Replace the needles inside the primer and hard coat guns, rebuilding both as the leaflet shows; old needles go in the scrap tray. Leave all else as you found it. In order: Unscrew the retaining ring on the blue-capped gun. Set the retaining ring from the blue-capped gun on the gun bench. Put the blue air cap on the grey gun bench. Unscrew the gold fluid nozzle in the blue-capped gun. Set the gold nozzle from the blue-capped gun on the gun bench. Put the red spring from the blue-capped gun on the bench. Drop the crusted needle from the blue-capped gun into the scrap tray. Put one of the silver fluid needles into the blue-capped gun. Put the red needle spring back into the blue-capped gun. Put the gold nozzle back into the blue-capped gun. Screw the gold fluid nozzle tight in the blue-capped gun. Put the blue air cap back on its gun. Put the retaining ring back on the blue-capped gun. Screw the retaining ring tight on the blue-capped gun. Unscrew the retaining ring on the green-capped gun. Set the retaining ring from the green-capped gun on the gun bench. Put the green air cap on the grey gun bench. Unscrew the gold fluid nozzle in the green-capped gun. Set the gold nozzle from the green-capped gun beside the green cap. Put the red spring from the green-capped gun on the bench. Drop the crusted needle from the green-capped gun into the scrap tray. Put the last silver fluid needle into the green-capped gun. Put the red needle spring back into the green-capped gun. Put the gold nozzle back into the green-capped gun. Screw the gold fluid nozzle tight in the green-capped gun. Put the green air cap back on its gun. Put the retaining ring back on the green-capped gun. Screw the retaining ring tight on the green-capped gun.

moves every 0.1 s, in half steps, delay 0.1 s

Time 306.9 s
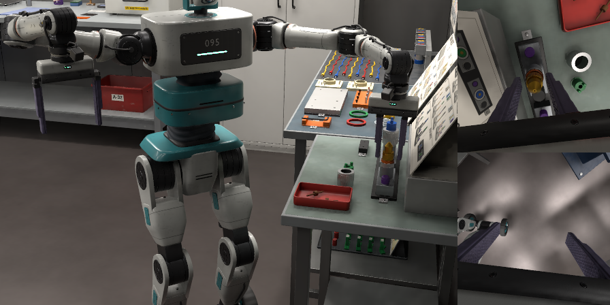C522 R401638630500600500411500455128e357588688 L612672662500600500406500533048e596606735

L500482500
L500462500
L500444498
L497436503500498500500e498468499
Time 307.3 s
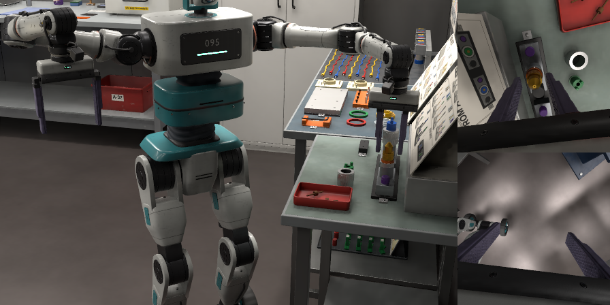C522 R401638630500600500411500455128e357588688 L612665661500600500406500533048e596603735

L484444519500486500500e510468522
L470462535500472500500
L458488546500466500500
L453512551500466500500
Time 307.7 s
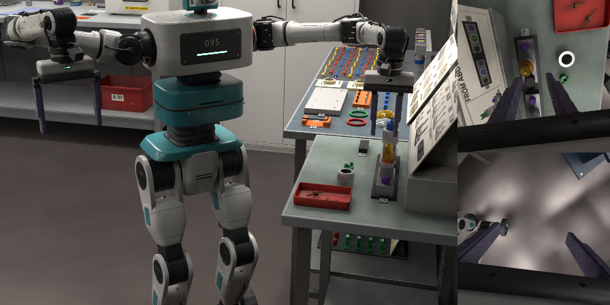C522 R401638630500600500411500455128e357588688 L606657668500600499401501517048e600599742

L452530554500466502500
L453538551500466502500
L458546546500466502500
L461552543503466503500e511512534
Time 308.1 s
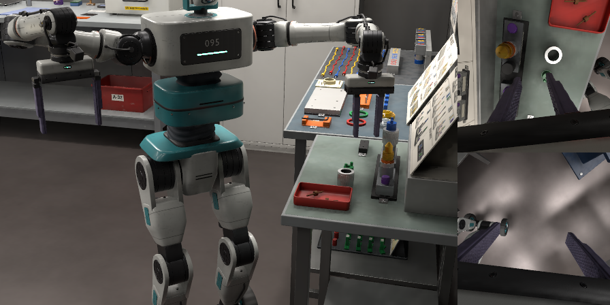C522 R401638630500600500411500455128e357588688 L596664679501600499400501491048e605603754

L466558536503466503500e509516527
L472562530500466502500e508522523
L481560521500470500500
L488552511500478502500
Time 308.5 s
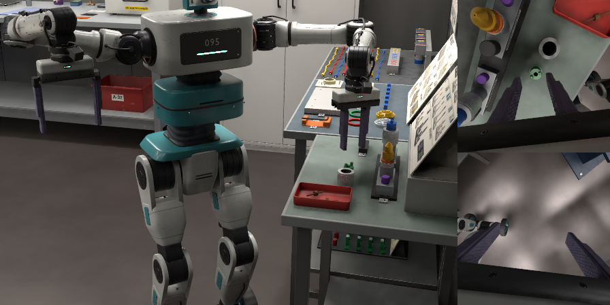C522 R401638630500600500411500455128e357588688 L590677686500600500406500467048e606607759

L497528503500488502500
hold
hold
L500500500500500500500
L500502500
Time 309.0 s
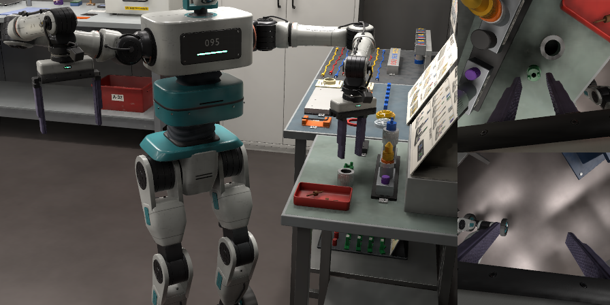C522 R401638630500600500411500455128e357588688 L590681686500600500408500461048e606608759

L500512500
L500524502
L500546502
L500560500
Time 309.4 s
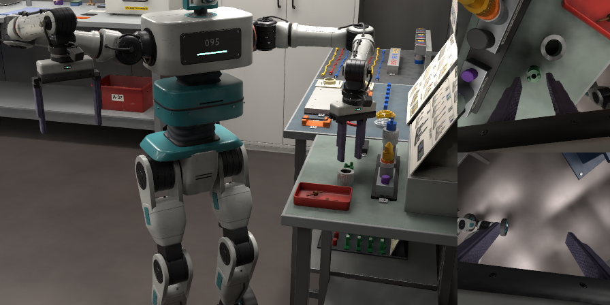C522 R401638630500600500411500455128e357588688 L590687686500600500408500461048e606610759

L500550500
L500530500
L500512498
hold
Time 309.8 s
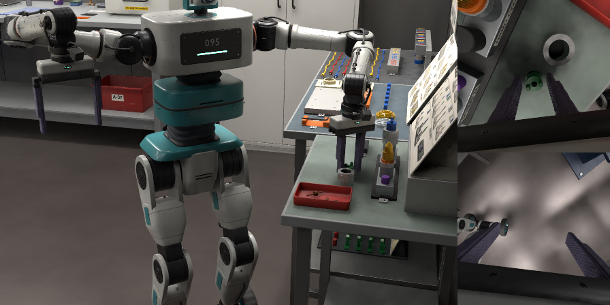C522 R401638630500600500411500455128e357588688 L590694686500600500408500462048e606613758

L500500500
L498500500500500500460
L500500500500500500460
L500500500500500500460
hold
L500500500500500500471
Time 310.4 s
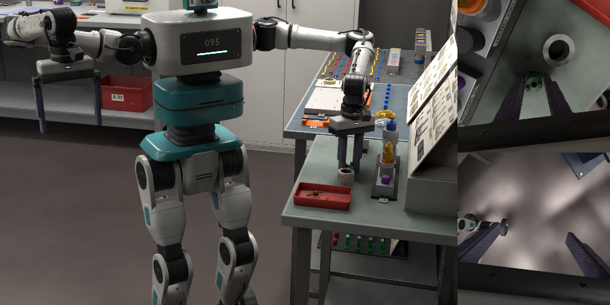C522 R401638630500600500411500455128e357588688 L590694686500600500408500462029e606613758

hold
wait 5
L500492500
L500480500500498500500
L503454497500486500500
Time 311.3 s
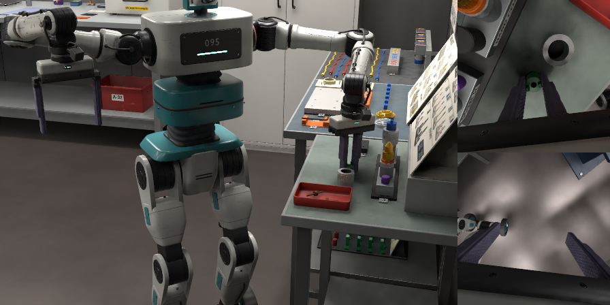C522 R401638630500600500411500455128e357588688 L590692686500600500408500461028e606613758

L508430492500474500500e502468500
L516416481500468500500
L524416473500466500500
L530422465500464500500
